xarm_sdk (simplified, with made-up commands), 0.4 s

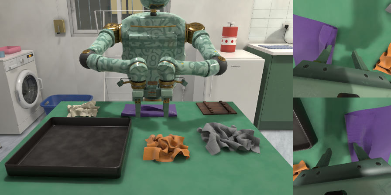R 499 -51 41, -1 -2 -100, -100 -6 1, 69. L 498 76 46, 0 0 -100, 100 5 0, 65. Base. Camera 1461 57 479, -93 -7 -36, -7 100 -1
right.set_servo_cartesian([499.2, -51.4, 41.5, 179.6, -0.8, -86.5])
right.set_gripper_position(531)
left.set_servo_cartesian([498.4, 75.8, 46.2, -180.0, 0.2, 93.1])
left.set_gripper_position(502)
base.move(0.0, 0.0, 0.0)

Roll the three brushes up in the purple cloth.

right.set_servo_cartesian([498.9, -50.4, 39.9, 179.6, -0.8, -86.5])
left.set_servo_cartesian([498.5, 72.3, 39.6, -180.1, 0.1, 93.1])
base.move(0.0, 0.1, 0.0)
